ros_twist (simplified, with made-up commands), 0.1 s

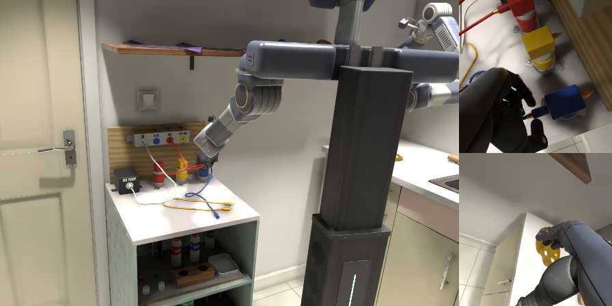R 372 -439 538, 0 0 -100, 100 0 0, 96, tips 15 -12 123, 21 106 124, 4 106 125, -13 107 122, -28 104 102. L 644 227 80, 41 -22 -89, 27 -90 34, 10, tips 16 -29 106, 18 -64 108, 7 -45 67, -10 -42 59, -22 -41 53. Base. Camera -857 519 640, 92 -24 -31, -23 -97 6

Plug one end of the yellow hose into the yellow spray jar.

right_twist: {linear: {x: 0.000, y: 0.000, z: 0.000}, angular: {x: 0.00, y: 0.00, z: 0.00}}
right_gripper: {position: 0.096}
right_thumb: {thumb_x: 0.000, thumb_y: 0.000, thumb_z: 0.000}
right_index: {index_x: 0.000, index_y: 0.000, index_z: 0.000}
right_middle: {middle_x: 0.000, middle_y: 0.000, middle_z: 0.000}
right_ring: {ring_x: 0.000, ring_y: 0.000, ring_z: 0.000}
right_little: {little_x: 0.000, little_y: 0.000, little_z: 0.000}
left_twist: {linear: {x: -0.065, y: -0.001, z: 0.038}, angular: {x: 0.00, y: 0.00, z: 0.00}}
left_gripper: {position: 0.010}
left_thumb: {thumb_x: 0.000, thumb_y: 0.000, thumb_z: 0.000}
left_index: {index_x: 0.000, index_y: 0.000, index_z: 0.000}
left_middle: {middle_x: 0.000, middle_y: 0.013, middle_z: 0.019}
left_ring: {ring_x: 0.000, ring_y: 0.000, ring_z: 0.000}
left_little: {little_x: -0.011, little_y: -0.006, little_z: -0.014}
cmd_vel: {linear: {x: 0.000, y: 0.000}, angular: {z: 0.00}}
